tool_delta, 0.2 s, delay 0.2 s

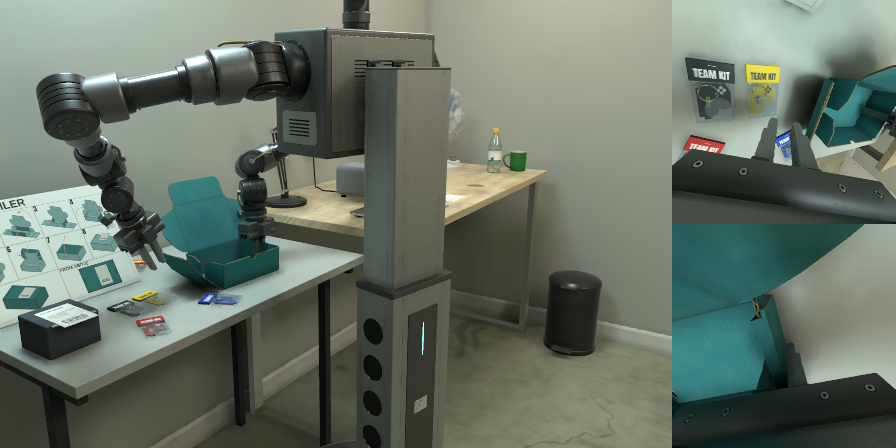R -232 547 1727, 7 100 -5, 62 0 78, 9. L -454 461 1438, 26 90 34, 56 -43 71, 19. Base. Camera 568, 0 25 97, 100 0 0

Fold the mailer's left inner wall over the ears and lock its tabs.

R500500505500500500498 L502517520488500500481 B500500500
